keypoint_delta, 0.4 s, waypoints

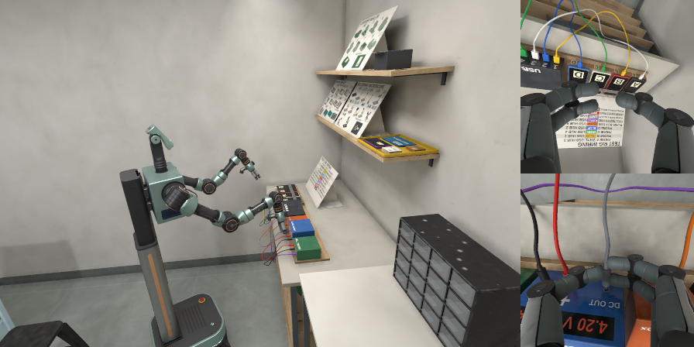R 75 942 1433, 16 98 -10, -12 12 99, 3, tips 0 -12 129, 12 8 131, -12 9 130. L -79 736 1871, 43 87 22, -33 -8 94, 19, tips 0 18 130, 12 -17 131, -12 -18 131. Base. Camera 1800, -3 35 93, 100 8 0

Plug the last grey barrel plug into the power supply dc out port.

R506500500499501505500500496t500511493i500491495m500491495 L500500500499500504502500496t500501501i500500500m500500500 B500500500
